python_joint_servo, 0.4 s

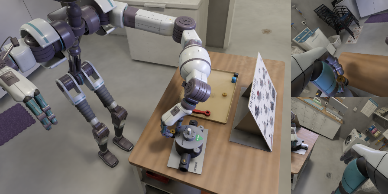R joints 103 94 -42 126 -88 87 -146, 496 -456 1293, 0 0 -100, 100 0 0, 119, tips 21 -14 152, 30 130 154, 6 130 155. L joints 103 25 -87 79 114 -70 -69, 722 -51 922, 0 0 -100, 43 90 0, 21, tips 20 -35 154, 34 -76 155, 9 -75 154. Torso joints 464. Base. Camera 1124 -569 1795, -52 49 -69, 76 64 -12
right.servo_j([1.801, 1.644, -0.739, 2.206, -1.535, 1.526, -2.555])
right.gripper.move(0.119)
right.move_thumb(0.021, -0.014, 0.152)
right.move_index(0.030, 0.130, 0.154)
right.move_middle(0.006, 0.130, 0.155)
left.servo_j([1.802, 0.435, -1.520, 1.383, 1.991, -1.222, -1.199])
left.gripper.move(0.021)
left.move_thumb(0.020, -0.035, 0.154)
left.move_index(0.034, -0.076, 0.155)
left.move_middle(0.009, -0.075, 0.154)
torso.move(0.464)
base.move(0.000, 0.000, 0.000)

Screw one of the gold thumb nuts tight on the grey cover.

right.servo_j([1.801, 1.643, -0.738, 2.205, -1.535, 1.527, -2.556])
left.servo_j([1.893, 0.563, -1.677, 1.640, 1.705, -0.802, -0.398])
left.gripper.move(0.031)
left.move_thumb(0.022, -0.031, 0.153)
left.move_index(0.034, -0.083, 0.155)
left.move_middle(0.009, -0.083, 0.154)
